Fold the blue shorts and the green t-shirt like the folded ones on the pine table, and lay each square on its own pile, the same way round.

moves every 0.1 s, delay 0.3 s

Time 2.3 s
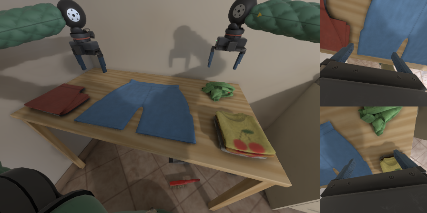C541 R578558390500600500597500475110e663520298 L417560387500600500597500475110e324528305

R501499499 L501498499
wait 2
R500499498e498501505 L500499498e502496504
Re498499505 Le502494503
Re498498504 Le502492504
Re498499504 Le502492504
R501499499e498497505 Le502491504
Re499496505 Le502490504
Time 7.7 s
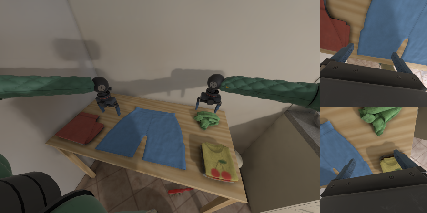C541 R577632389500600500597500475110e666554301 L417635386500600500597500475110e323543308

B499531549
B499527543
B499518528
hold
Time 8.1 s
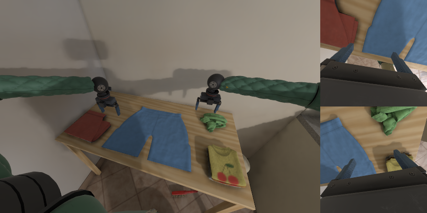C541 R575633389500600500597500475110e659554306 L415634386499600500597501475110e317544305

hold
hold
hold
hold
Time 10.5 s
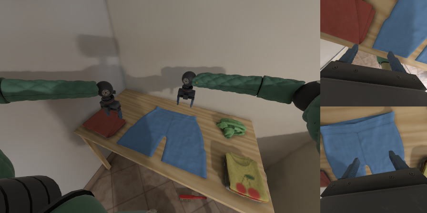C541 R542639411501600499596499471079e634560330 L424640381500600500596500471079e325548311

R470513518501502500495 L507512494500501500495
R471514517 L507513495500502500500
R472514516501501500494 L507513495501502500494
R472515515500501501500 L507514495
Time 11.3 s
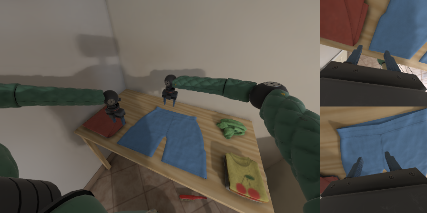C541 R516652427500600499595500468058e606570343 L430653377500600500595500468058e329553317

R479516512500501500494 L506516496500502500494
R479517511501501500500 L505516496
R480518511501502500497 L505517496500501500497
R482518510 L505517496
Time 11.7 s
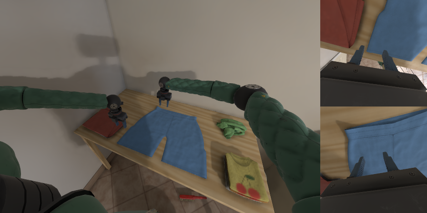C541 R506660433500600499594500466047e593575346 L433660376500600500594500466047e331555320

R483519509 L506517496501501500500
R484520508 L505520497
R486521507 L504522497e512505516
R487524506 L504524497
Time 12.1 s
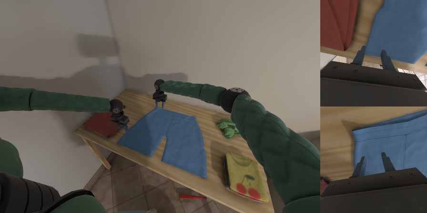C541 R498668438500600500593500464044e580580347 L435668375500600500594500465044e334558324

R488524506 L504523498500500500500
R491520504 L503521497
R494517502 L502517497
R496510501 L502511498
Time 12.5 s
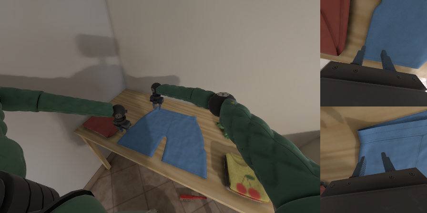C541 R492678441500600500593500464044e569587347 L436678374500600500593500464044e337560328

R498506500 L502507498
R499502499
L501500499
hold
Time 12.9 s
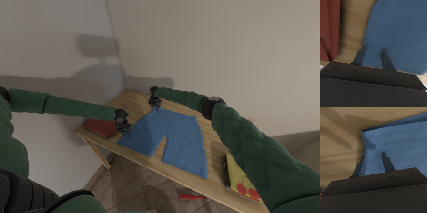C541 R489685443500600500593500464044e564590346 L437685374500600500593500464044e339562330

hold
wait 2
L500497498
hold
L500497498
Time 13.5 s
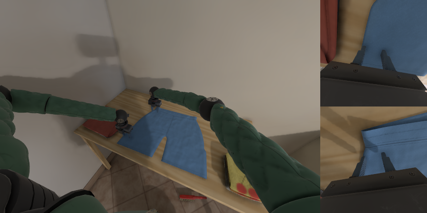C541 R489685443500600500593500464044e563591346 L437685374500600500593500464044e339562331

hold
hold
hold
R502500498 L502500498
R503503497 L503503498
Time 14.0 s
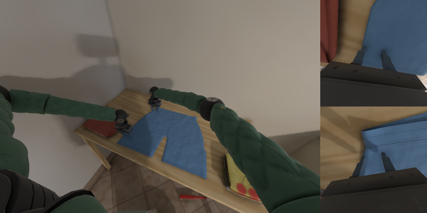C541 R489685443500600500593500464044e563591346 L437685374500600500593500464044e339562330

R503505497 L503505498
R502503498 L502504498
R501501498 L501502498
R501501498 L500501498
R501501498 L500501499
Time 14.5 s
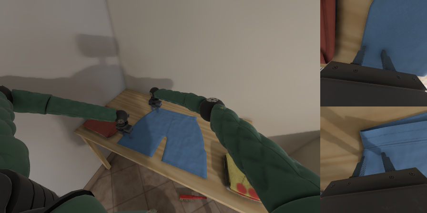C541 R489687443500600500593500464044e563592346 L438687373500600500593500464044e340563331

R501501498 L500501499
R501501498500500500492 L501501498500500500492
R503501498 L502501498
R504501497500500500490 L503501498500500500490
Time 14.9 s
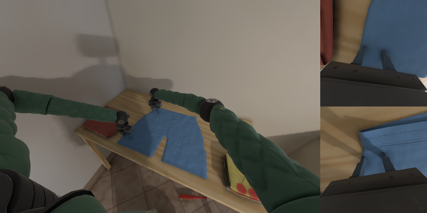C541 R489688443500600500593500464044e563592345 L438688373500600500593500464044e340564332

R504501497 L503501498
R504502497500500500490 L503501498500500500492
R504501497500501500490 L504501497
R504501497500501500497 L504501497500500500495
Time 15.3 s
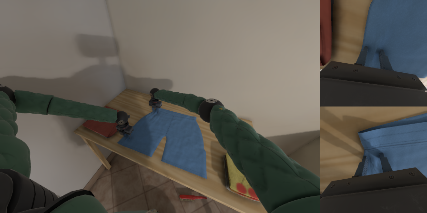C541 R490689443500600500593500464034e563592346 L438688374500600500593500464033e341564333

R504501497 L504501497
R504501497500500500493 L503501497500500500493
R505501497 L504500497
R505501498500500500494 L504501497500500500494
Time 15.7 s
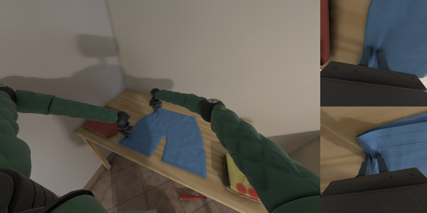C541 R491689442500600500593500464022e565592346 L439688373500600501593500464022e341564333

R505501498 L504501497
R505501497500500500497 L503500497500500500497
R506501497 L504500497
R506501498500500500495 L504501497
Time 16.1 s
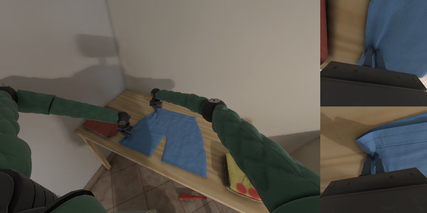C541 R492688442500600500593500464010e566592346 L440688373500600501593500464009e342565334

R505501498500500500495 L504501497
R504501497 L503500498
hold
hold
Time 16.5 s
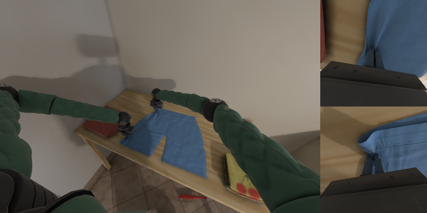C541 R493688442499600500593501464008e568592346 L442688372500600501593500464003e342565335

L501501498
hold
hold
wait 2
R503499498 L502498498
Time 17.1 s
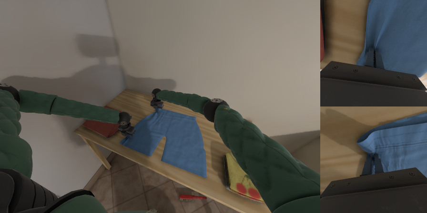C541 R493688441499600500593501464008e568592346 L442688372500600501593500464003e342565335

R504497498501500500500 L504495497500500501500
R506494497 L507490496
R508490497501500501500 L510485495500500501500
R509486496501500502500 L512480494500500502500
R509484495501500502500 L514477493501500502500
R510484495501500502500 L516476492501500502500e510493511
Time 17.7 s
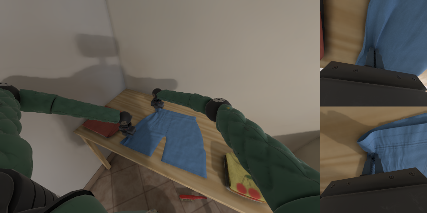C541 R496686440499600501593502464008e572591345 L445684370499600501593501464003e343564335

R510483495501500502500 L517475492501500502500
R511483495500500502500 L518475493501500503500
R511484494500500503500 L518477492
R512485494501500503500 L519476492500500502500
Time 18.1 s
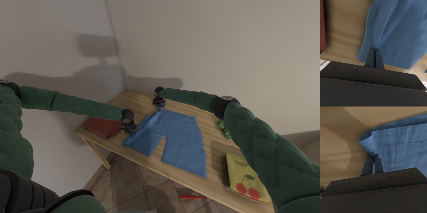C541 R499681439496600502593505464008e581587345 L450676368496600502593504464003e345561338

R512485494501500503500 L519477492501500503500
R513484494501500502500 L520477491501501503500e519491518
R513485494501500502500 L520478491501500503500
R513485494501500503500 L521478492501500503500
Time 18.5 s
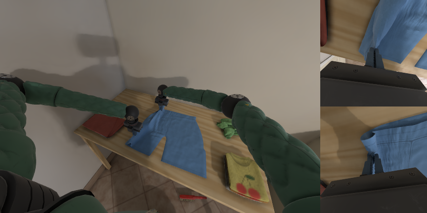C541 R503675437492600503593508464008e590584344 L458666366492600503593508464003e350559342

R513485494501500503500 L522479491501500503500
R514486494501500503500 L522480490501500503500
R513487493501500503500 L523481490501500503500
R514488493501500503500 L523481490501500503500
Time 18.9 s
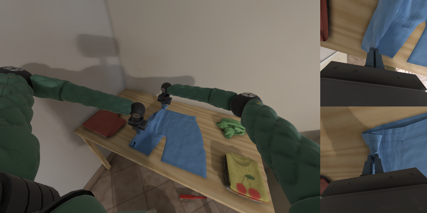C541 R508669435489599505593512464008e599582342 L466657363488599505593512464003e357554349

R514488493501500503500 L524482490501500503500e528492520
R514488493501500503500 L524483490501500503500e529491519
R516488493502500503500 L524484489501500503500
R516492492501500503500 L525487489501500503500
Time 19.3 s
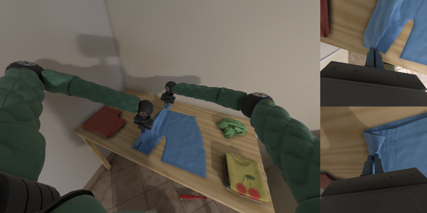C541 R513665433484599506592517465008e608580340 L475651359484599506592517465003e366552356

R517488494501500503500 L526486490501500503500
R516492493501500504500 L527490488501500504500
R516493493502500504500 L527491488501500504500
R517494493502500504500 L528492488502500504500e541495519
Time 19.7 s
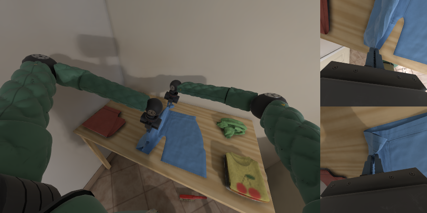C541 R520660430480598508591521465008e617578336 L485644355480598508591521465003e379548364

R517495492501500503500 L528494488502500503500
R518497492501500503500 L528497488502500503500
R516501491501500503500 L527501488501500504500
R517500493502500504500 L528502489501500504500
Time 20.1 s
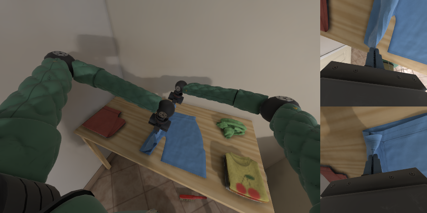C541 R526660428475596510590527466003e625580331 L496643351475596510590527465003e395548372

R517501493502500504500 L528504489501500503500e541504511
R518502493502500504500 L527505487501500503500e543506509
R516502493501500504500 L526505488502500503500
R516503492501500503500 L525508489502500503500
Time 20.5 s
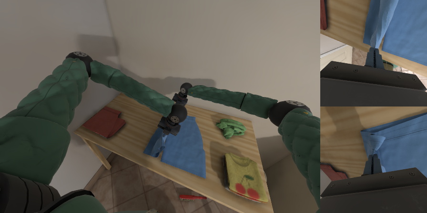C541 R533661425470595512588532466003e633582326 L507645347470595511588532466003e412549377

R515506493501500503500 L524511489501500503500
R514507493502500503500 L524513489501500503500
R514508493502500503500 L524514490501500503500
R515508493501500503500 L523515490501500503500
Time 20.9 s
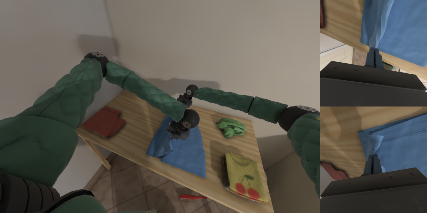C541 R539662423466593513587537467003e639584321 L517648342466593513587537467003e428552380

R513508494501500503500 L522516490501500503500e536513500
R513508495501500503500 L521516490502501503500
R512509495501500503500 L520516490
R512511494501500502500 L520518491501500502500
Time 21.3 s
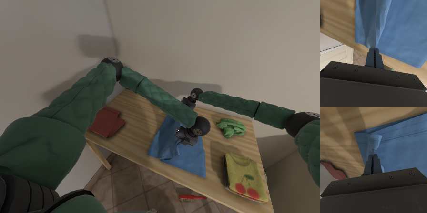C541 R545667421462591515585541468003e644588316 L527655339461591514585541467003e443557381

R511511494501500502500 L519519492501500503500
R510510495502500502500 L518519491501500503500
R511511495502500503500 L518519491501500502500
R511512494 L518520492501500502500
